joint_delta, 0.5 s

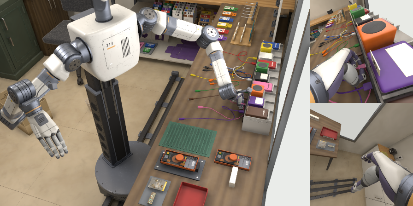R joints -14 59 57 126 75 -102 9, 358 -480 372, 0 0 -100, 100 0 0, 96, tips 15 -12 123, 21 106 124, 4 106 125, -13 107 122, -28 104 102. L joints 54 51 -85 78 38 -92 167, 520 483 27, 29 21 -93, 52 -85 -3, 4, tips 17 -33 106, 18 -60 109, 6 -45 63, -10 -43 56, -22 -42 51. Torso joints 787. Base. Camera 1218 -696 1237, -58 47 -66, 67 74 -6

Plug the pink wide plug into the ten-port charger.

R501504494499499504504500 L506483506460506505487496t504479488i505521486m500500500r500500500l501500500 B500500500
